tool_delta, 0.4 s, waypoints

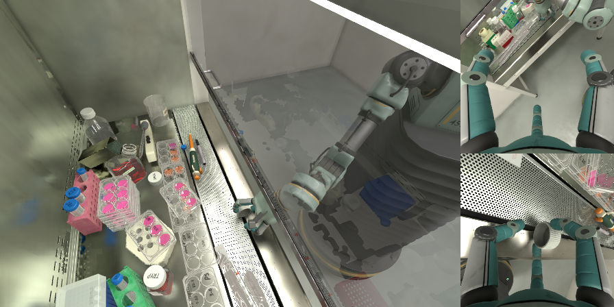R 54 643 303, -52 84 15, -17 -28 95, 50, tips 0 -32 146, 29 16 147, -29 16 147. L 570 448 165, -86 50 2, 1 -2 100, 142, tips 0 82 147, 71 -41 147, -71 -41 147. Camera 677, 1 76 66, 100 -1 0

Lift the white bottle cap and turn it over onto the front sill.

R499500501500500500486t500500500i490499497m511500497 L500500500500500500500
